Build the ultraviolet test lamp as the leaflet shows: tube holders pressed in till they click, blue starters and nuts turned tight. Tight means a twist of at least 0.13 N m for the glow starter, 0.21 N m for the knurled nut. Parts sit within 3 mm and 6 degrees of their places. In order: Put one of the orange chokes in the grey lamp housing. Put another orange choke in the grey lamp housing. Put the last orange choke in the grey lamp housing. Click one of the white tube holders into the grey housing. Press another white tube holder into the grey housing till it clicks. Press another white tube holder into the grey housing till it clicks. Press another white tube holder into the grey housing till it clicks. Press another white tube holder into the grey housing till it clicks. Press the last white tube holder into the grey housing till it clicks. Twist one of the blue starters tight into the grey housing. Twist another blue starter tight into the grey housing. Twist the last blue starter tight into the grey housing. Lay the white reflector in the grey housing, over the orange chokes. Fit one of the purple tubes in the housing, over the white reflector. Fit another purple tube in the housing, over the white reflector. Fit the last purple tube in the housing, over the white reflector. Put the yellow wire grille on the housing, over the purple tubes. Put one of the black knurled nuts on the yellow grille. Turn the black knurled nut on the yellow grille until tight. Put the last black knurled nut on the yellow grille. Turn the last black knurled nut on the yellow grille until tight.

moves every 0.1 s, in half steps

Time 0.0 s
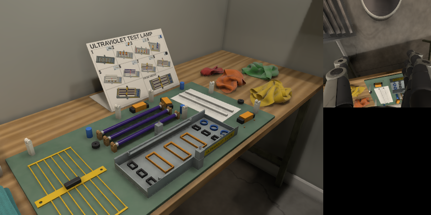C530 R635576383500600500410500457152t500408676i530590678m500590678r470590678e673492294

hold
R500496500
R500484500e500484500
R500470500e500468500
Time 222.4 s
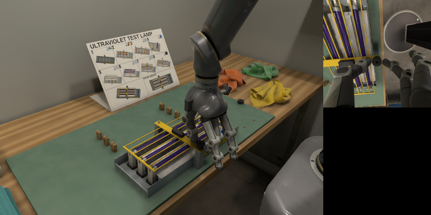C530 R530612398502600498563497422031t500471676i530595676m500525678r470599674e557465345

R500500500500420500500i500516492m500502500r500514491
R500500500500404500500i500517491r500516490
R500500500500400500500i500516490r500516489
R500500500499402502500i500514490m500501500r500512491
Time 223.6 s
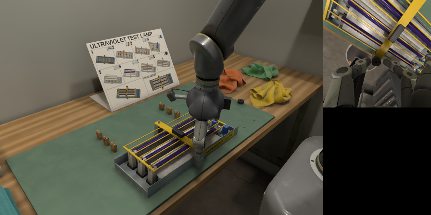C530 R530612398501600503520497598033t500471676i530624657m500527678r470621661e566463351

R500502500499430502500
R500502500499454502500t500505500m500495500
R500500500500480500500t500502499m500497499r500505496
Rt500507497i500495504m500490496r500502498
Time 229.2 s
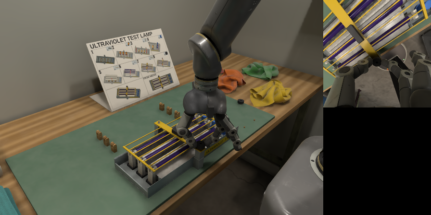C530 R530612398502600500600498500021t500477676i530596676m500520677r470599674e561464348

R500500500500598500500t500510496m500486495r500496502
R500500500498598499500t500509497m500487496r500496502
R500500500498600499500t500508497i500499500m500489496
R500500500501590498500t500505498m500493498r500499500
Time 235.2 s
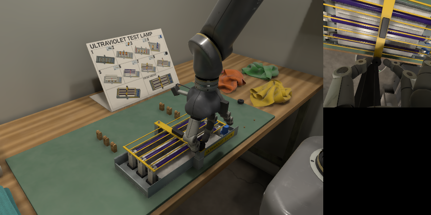C530 R530612398501600502555497584033t500471676i530625657m500527678r470624657e564464349

R500500500500402500500
R500500500500410500500t500506500m500495500
R500502500498430499500
R500502500498454499500m500495500
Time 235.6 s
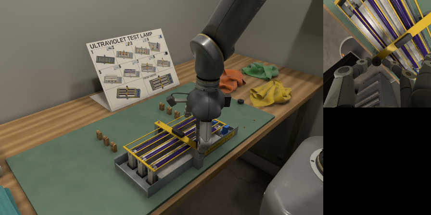C530 R530612398500600502501498600027t500474676i530625657m500524678r470624657e566463351

R499500502500480500500t500502499m500498499
Rt500507497i500497502m500491497r500496504
Rt500510496i500492507m500488495r500493506
Rt500512495m500485494r500493506
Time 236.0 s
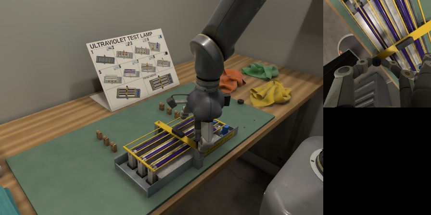C530 R530612398500600502492498600022t500475676i530620661m500520677r470620661e566463351

R502498501500510500500t500513495i500492506m500484494r500492506
R502498501500532500500t500514495i500492506m500483493r500492506
R502498501500558500500t500514495i500492506m500482493r500492506
R502498501500582500500t500516494i500492505m500480492r500492505
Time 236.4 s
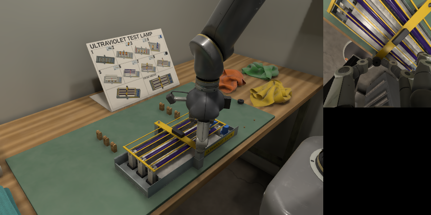C530 R530612398501600502524498597021t500476675i530611668m500520676r470611668e566463351

R502498501500596500500t500516495r500492505
R502498501500600500500i500497502r500494504
R502498501500600500500t500515495i500495503m500481493r500493504
R502498501500600500500t500514495m500482493r500496502
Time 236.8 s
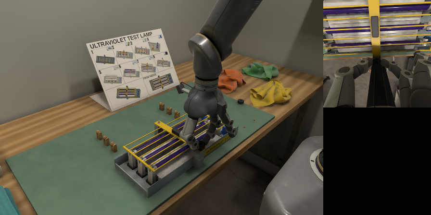C530 R530612398502600501585498553021t500476676i530604672m500520677r470602674e563464349

R503498499501598498500i500497501m500483494r500498501
R501500498501598498500t500513495i500498501m500484494r500498501
R501500498500600500500t500512496i500498501m500485495
R501498498502600501500t500511496i500496502m500486495
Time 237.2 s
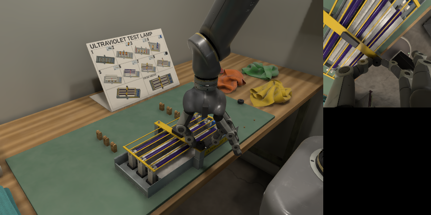C530 R530612398503600499599497488021t500476676i530601674m500520677r470600675e559465347

R500498500500600500500i500497501e479506482
R500500500500600500500r500499500
R498500499500590500500t500506498m500492497
R500498500500570500500t500501500i500502500m500499500r500501500
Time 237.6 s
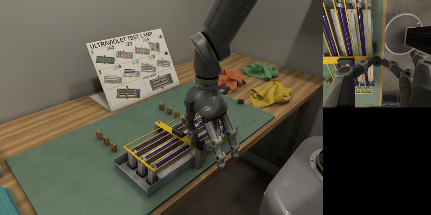C530 R530612398501600498559497419022t500476676i530598675m500521677r470598675e555466343

R498498499500544500500t500498500m500501500
R498498499500518500500t500497500m500502500
R500498500500494500500t500496500i500499500m500503500
R500498500500468500500
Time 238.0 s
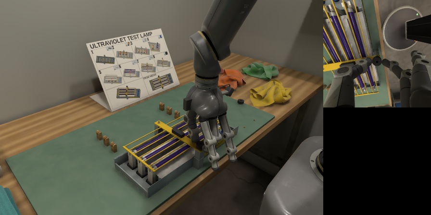C530 R530612398501600497553497415028t500473676i530599675m500524677r470600675e554466342

R500500500500442500500i500502499r500501499
R502500501500420500500i500513492m500502500r500511493
R502500501500404500500t500499500i500518488r500513492
R502500501500400500500i500517488m500502500r500514490
